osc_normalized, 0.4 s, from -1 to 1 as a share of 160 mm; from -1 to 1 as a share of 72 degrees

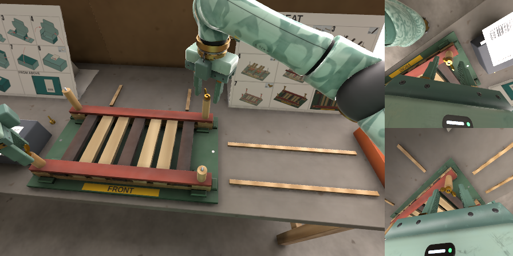R 544 -1 967, -1 2 -100, -47 -88 -1, 46. L 346 409 938, -1 0 -100, 70 71 -1, 46. Base. Head 5 52. Camera 171 7 1295, 61 5 -79, 9 -100 0

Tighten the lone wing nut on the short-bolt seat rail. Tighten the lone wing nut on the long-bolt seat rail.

[0.000, 0.002, -0.002, 0.000, 0.004, -0.157, 1.00, -0.003, 0.001, -0.001, -0.005, 0.000, -0.154, 0.99, 0.000, 0.000, 0.000, 0.000, 0.000]
